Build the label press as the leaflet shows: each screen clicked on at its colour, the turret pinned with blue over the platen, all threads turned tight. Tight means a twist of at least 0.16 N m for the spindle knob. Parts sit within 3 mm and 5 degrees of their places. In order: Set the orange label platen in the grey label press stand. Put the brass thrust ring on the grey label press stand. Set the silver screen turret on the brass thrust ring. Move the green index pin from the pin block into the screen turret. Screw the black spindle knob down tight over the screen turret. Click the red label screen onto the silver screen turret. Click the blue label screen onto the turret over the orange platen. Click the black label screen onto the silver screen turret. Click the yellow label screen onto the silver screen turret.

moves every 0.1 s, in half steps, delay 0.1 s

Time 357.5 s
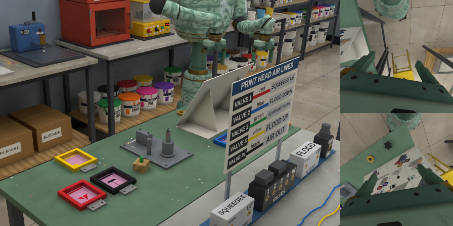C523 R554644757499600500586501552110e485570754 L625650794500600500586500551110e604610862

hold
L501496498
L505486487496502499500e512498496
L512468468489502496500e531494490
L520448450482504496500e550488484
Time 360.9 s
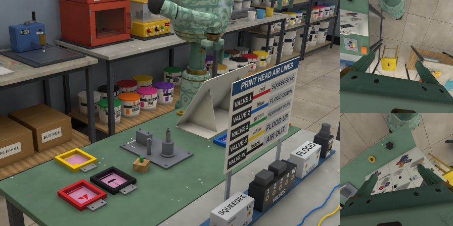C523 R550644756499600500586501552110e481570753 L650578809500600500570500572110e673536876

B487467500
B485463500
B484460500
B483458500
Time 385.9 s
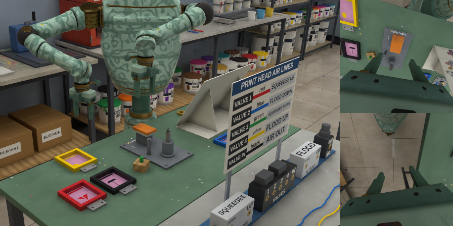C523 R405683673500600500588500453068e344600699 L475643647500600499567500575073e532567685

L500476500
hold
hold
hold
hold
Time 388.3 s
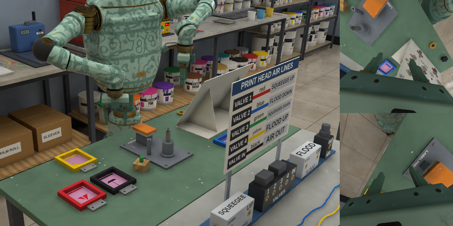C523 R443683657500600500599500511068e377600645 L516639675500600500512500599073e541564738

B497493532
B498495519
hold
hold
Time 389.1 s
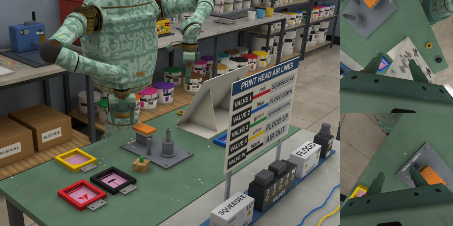C523 R449683656500600500598500519068e385600638 L520638680500600500504500600070e540564747

R536462543500504500500 L516462549500500500495
R560472571500506500500 L528470584
R576496592500508500500 L536490610500500500496
R584510602500510500500 L541504624
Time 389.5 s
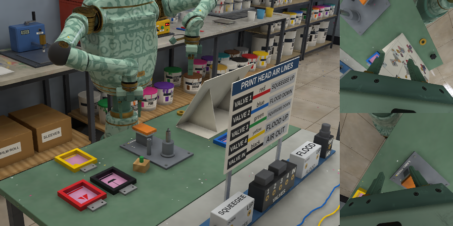C523 R459678667500600500599500516068e394600636 L524633693500600499504501600058e545558757

R587514605500510500500 L542512626
R585516604500510500500 L540514625
R584516602501510498500 L543512622
R584516602501510498500 L551514621
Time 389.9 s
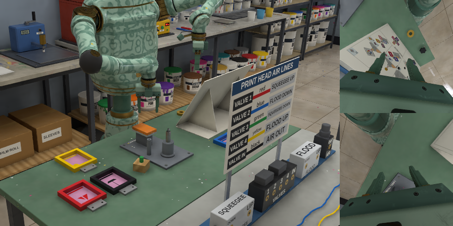C523 R477681689499600499600501508068e422610641 L533635720500600499504501600059e557556781

R584514602501508498500 L561514618
R584514602501508498500e605518576 L571514610
R583516600501510498500e597514585 L578514603
R585516598501510498500e591504593 L585516598e487556621
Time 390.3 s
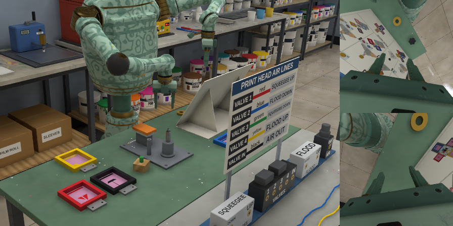C523 R496685711500600499600500501068e446616656 L546638744500600499504501600059e560561809

R581518596501508498500e582502599 L591516596e480562609
R572520584501508498500 L599516591
R557524568501506498500 L601514585
R537526544501504498500 L603514579502500497500
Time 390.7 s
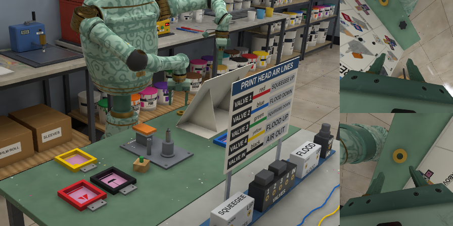C523 R512689731500600500600500494068e464617677 L566642764499600499504501600059e556573833

R521526522 L607514577
R510516507 L609514571
R503506500 L613514569
L612514566
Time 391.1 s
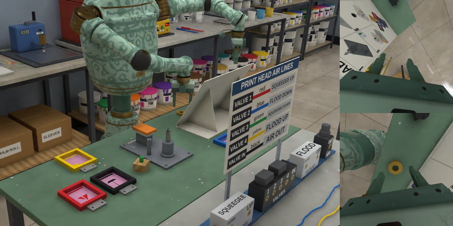C523 R517694736500600500600500493068e467620687 L589645780499600499504501600059e552578841

L612514564e512492474
L602512554e520492465
L590508546
L567508534501500498500
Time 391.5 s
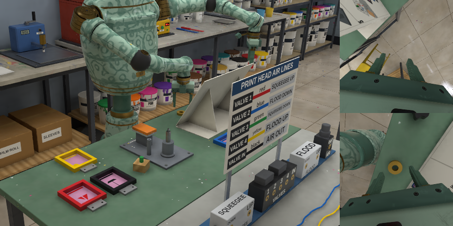C523 R517694735500600500600500493068e467620686 L611648792499600499504501600059e555578837

L544504522
L522500511
hold
hold
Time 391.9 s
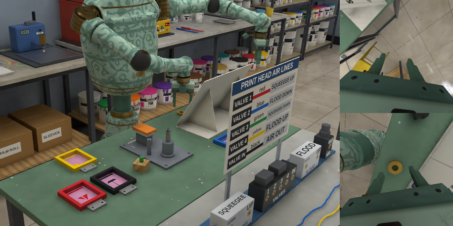C523 R517694735500600500600500493068e467620686 L620649796499600500504500600059e558579831

hold
R497516500
R494532501
R493534500
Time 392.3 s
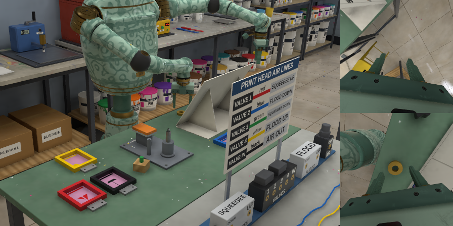C523 R516696735500600500600500493068e467620687 L620649796500600500504500600059e558579831

R496528499
R498522499
R498516499
R497508500
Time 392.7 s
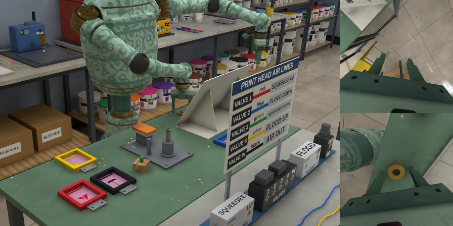C523 R516702735500600500600500493068e465624689 L620649796500600500504500600059e558579831

hold
R500500500
R500500500500500500468
hold
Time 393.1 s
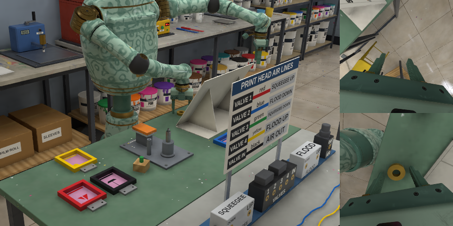C523 R516703735500600500600500493068e465624689 L620649796500600500504500600059e558579831

hold
hold
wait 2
R494466491
R488434479
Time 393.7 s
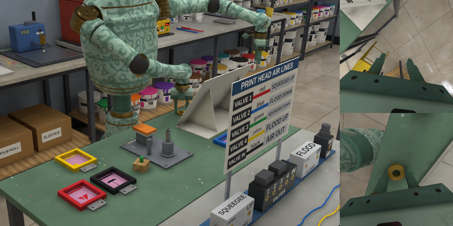C523 R516703735500600500600500493042e465624689 L620649796500600500504500600059e558579831

R474426447e487464426
R458434418e467466405
R449448399e452466399
R447460393e440468405
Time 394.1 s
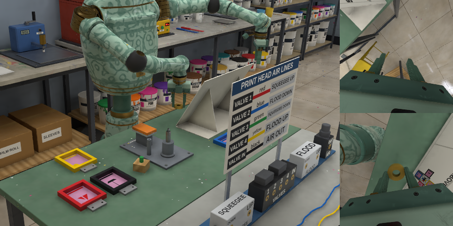C523 R510689725501600500600499493042e462617674 L620649796500600500504500600059e558579831

R446468390499500502500e433470412
R449470387
R455472384
R464470383
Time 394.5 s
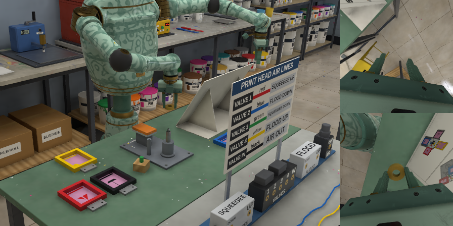C523 R499682702500600500600500493042e447610654 L620649796500600500504500600059e558579831

R473470380
R482468378
R493468377
R503470376
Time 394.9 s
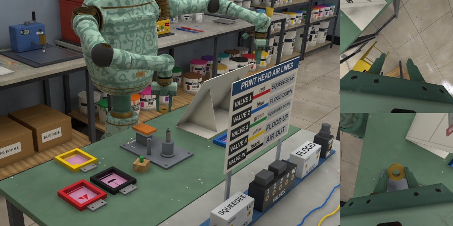C523 R493676676500600501600500493042e432602642 L620649796500600500504500600059e558579831

R513470379
R519472381
R522474385
R522474388
